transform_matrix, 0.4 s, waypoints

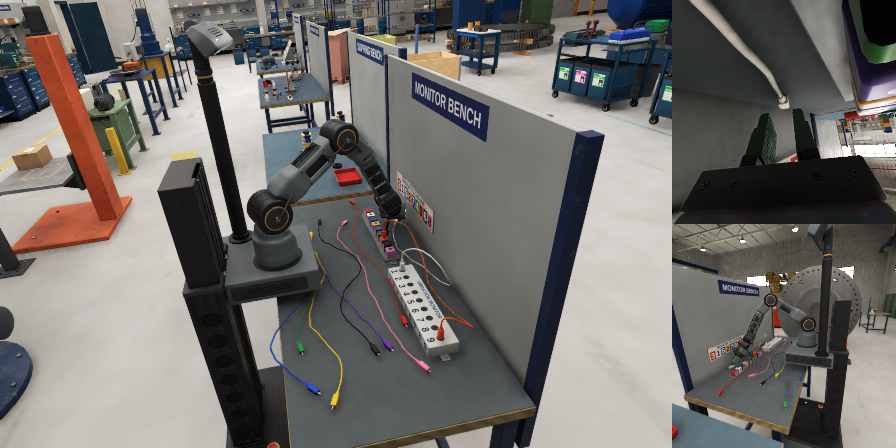R 539 273 46, 31 63 -71, -90 43 -1, 24. Base. Camera 104 -1137 853, 12 86 -49, 98 -18 -8
matrix: -0.303 -0.902 0.308 0.539 -0.642 0.432 0.634 0.273 -0.704 -0.005 -0.710 0.046; gripper: 0.024
base: 0.000 0.000 0.000

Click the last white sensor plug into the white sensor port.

matrix: -0.317 -0.891 0.324 0.545 -0.634 0.454 0.627 0.286 -0.706 -0.006 -0.709 0.024
